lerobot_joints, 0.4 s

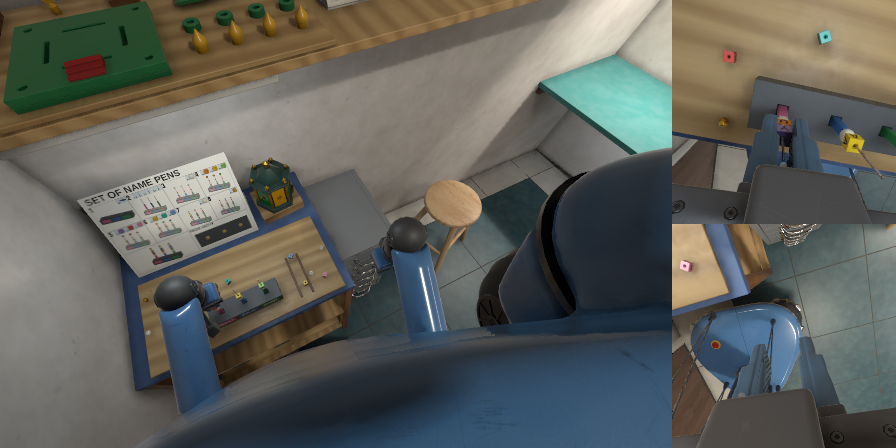R joints 9 -21 134 1 -108 -9, 312 -250 199, 10 0 -100, 0 -100 0, 28. L joints 1 -11 114 -1 -92 6, 404 228 131, 18 3 -98, 12 -99 0, 14. Torso joints 768. Base. Camera 92 -24 927, 47 -18 -87, -35 -94 0
{"right_j1.pos": 9.3, "right_j2.pos": -20.7, "right_j3.pos": 134.1, "right_j4.pos": 1.0, "right_j5.pos": -107.8, "right_j6.pos": -8.8, "right_grip.pos": 29, "left_j1.pos": 1.2, "left_j2.pos": -11.2, "left_j3.pos": 113.6, "left_j4.pos": -1.3, "left_j5.pos": -92.3, "left_j6.pos": 5.8, "left_grip.pos": 15, "t1.pos": 767.8, "forward.pos": 0.0, "left.pos": 0.0, "turn_left.pos": 0.0}

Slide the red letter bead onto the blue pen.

{"right_j1.pos": 9.3, "right_j2.pos": -20.7, "right_j3.pos": 134.0, "right_j4.pos": 1.0, "right_j5.pos": -107.8, "right_j6.pos": -8.8, "right_grip.pos": 29, "left_j1.pos": 1.3, "left_j2.pos": -10.4, "left_j3.pos": 112.9, "left_j4.pos": -1.3, "left_j5.pos": -92.3, "left_j6.pos": 5.7, "left_grip.pos": 29, "t1.pos": 767.8, "forward.pos": -0.1, "left.pos": 0.1, "turn_left.pos": 0.0}
